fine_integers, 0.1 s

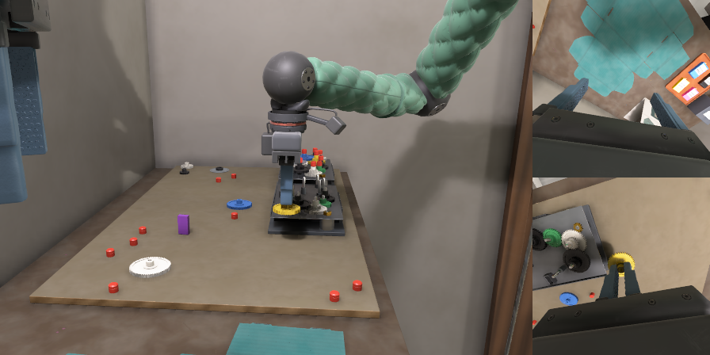R 384 -441 902, 1 0 -100, 42 91 0, 12. L 740 -13 1093, 0 0 -100, 0 100 0, 110. Base. Camera 693 297 1153, -33 -91 -26, -94 34 0
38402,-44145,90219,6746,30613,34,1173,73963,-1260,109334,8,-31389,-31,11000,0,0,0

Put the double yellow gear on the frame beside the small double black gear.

34887,-47716,92368,6764,30643,-2,13,73905,-1285,109377,12,-31404,-20,11000,1,2,4
